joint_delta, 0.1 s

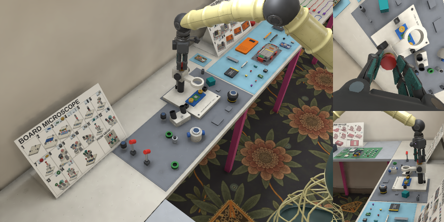R joints 129 0 -29 79 27 -57 134, 851 -465 202, 0 0 -100, -20 98 0, 37. Torso joints 577. Camera 677 793 1204, 13 -67 -73, -98 -20 0

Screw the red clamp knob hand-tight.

R493488481499526493576490
